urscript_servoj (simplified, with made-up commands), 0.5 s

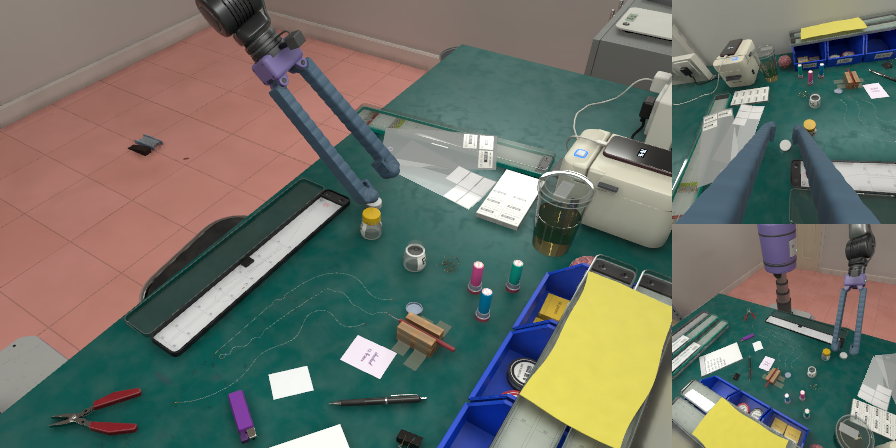R joints 35 66 89 -107 25 -16, 723 -698 73, 17 -62 -76, -97 5 -25, 46. Torso joints 305. Camera -65 -1194 767, 60 46 -65, 58 -81 -3
servoj([0.6183, 1.1534, 1.5484, -1.8753, 0.4433, -0.2733])
rq_move(194)
set_torso([0.305])

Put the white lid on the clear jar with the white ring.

servoj([0.6950, 1.1390, 1.5680, -2.1933, 0.2600, -0.6253])
